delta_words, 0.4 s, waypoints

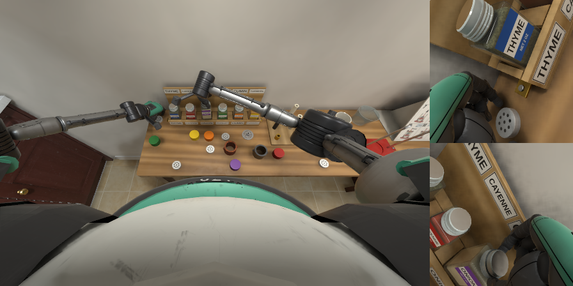R -39 501 453, 23 97 8, -35 1 94, 19, tips 13 23 124, 16 69 125, 7 45 63, -10 43 56, -22 42 50. L -297 619 451, -24 96 14, -49 0 -87, 34, tips 14 -13 124, 15 -80 125, 6 -43 74, -10 -40 66, -21 -39 60. Base. Head 0 63. Camera 1434, 0 90 44, 100 0 0

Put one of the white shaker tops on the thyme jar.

R down 25 away 1 tipaway 0 close 15t503525493i503476492m500500500r500500500l500500500 L left 2 down 4 near 1 cw 1 close 2t503498500i501500501m500500500r500501500l500500500 B500500500
